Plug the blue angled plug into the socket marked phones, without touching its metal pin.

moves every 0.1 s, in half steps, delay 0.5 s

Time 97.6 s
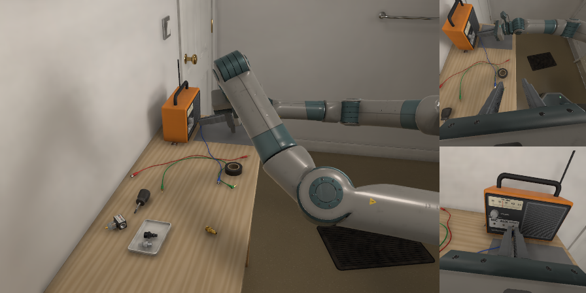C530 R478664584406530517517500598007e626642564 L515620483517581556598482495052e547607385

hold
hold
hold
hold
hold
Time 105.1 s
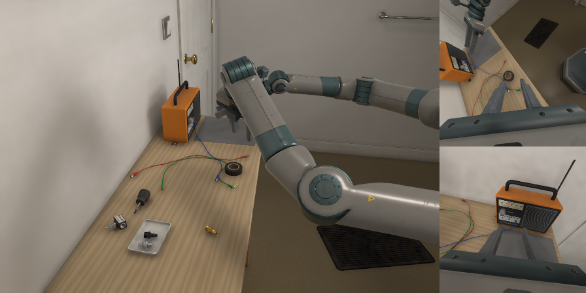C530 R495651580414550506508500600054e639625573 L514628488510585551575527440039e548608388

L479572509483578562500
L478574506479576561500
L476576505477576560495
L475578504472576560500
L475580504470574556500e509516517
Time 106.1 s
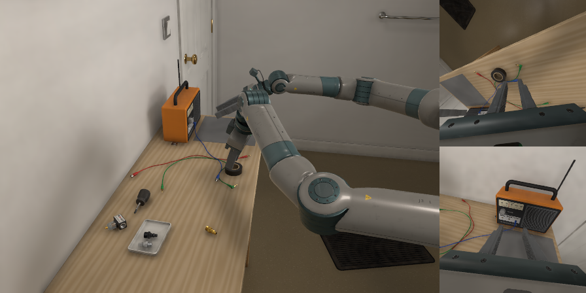C530 R495651580414550506508500600054e639625573 L506658493480591537451523416029e549615391

L502526497
hold
L502506497
hold
hold
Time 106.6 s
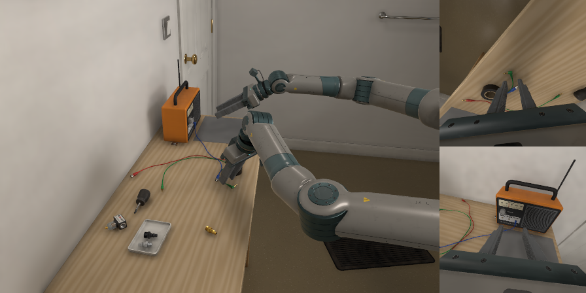C530 R495651580414550506508500600054e639624573 L503673494470590532427500432029e550620392

hold
L503496499500500500471
hold
hold
L502498497
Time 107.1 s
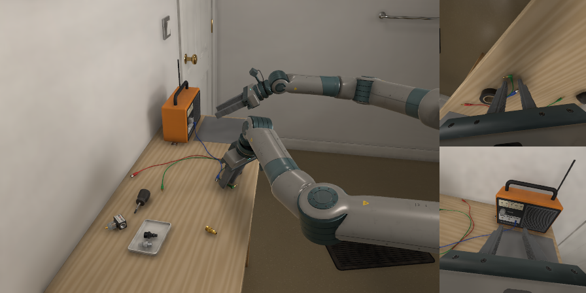C530 R495651580414550506507500600054e639624573 L503676494470590532427500432029e550622391

L503498495
L504496489500496500500
L507492479500490500500
L510490467500482500500
L513490454500476500500
L516494449500472500500
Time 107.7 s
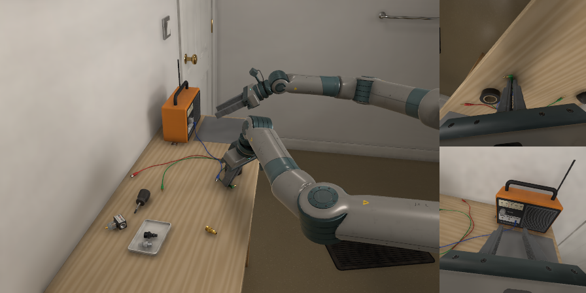C530 R495651580414550506508500600054e639624573 L503676494470590532427500432004e551622392

L516500449500472500500
L513504457500476500500
L510504467500482500500
L507502479
hold
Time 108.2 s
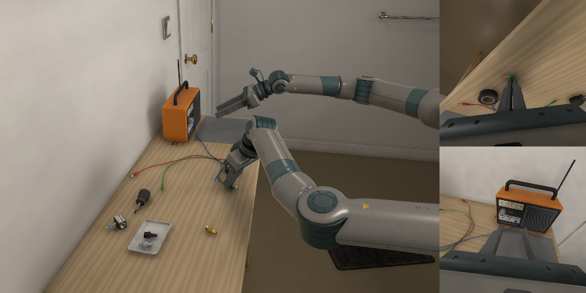C530 R495651580414550506507500600054e639624573 L504675489467590529433500426004e549623388

L503498495500498500500
L502498497
hold
L502498497
hold
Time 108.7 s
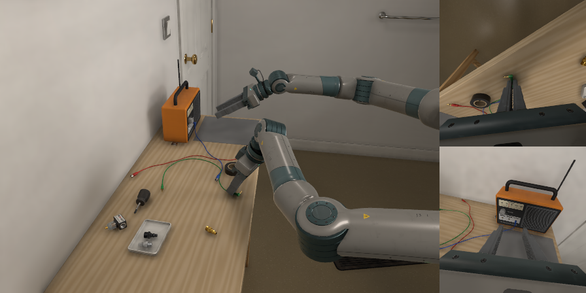C530 R495651580414550506507500600054e639624573 L506676482463590524445500416004e548625382

L502498497500500500519
hold
hold
hold
L501494498
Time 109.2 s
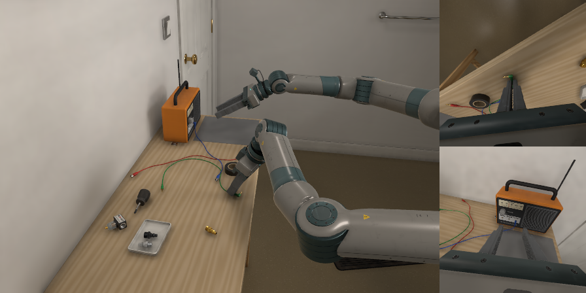C530 R495651580414550506508500600054e639624573 L506676481463590524446500416004e548625382

L505482496
L508464493502500501510
L516434488502500504500e491464488
L523404483505500507514
L531380479509500512500
